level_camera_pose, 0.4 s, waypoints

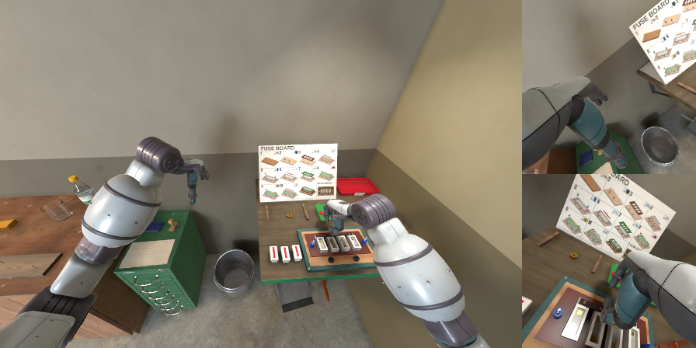R 283 608 448, -7 100 0, -1 0 100, 13, tips 24 34 133, 26 80 135, 9 55 92. L -251 472 530, 0 100 0, -8 0 -100, 119, tips 21 13 152, 30 -130 154, 6 -130 154. Base. Camera 683, 0 61 80, 100 0 0
R571652362493600500499500600013t500500500i500500500m500500500 L437618383500600500492500400119t500500500i500500500m500500500 B500500500

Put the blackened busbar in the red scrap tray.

R576655358498600499500501600010t500503499i500497499m500500499
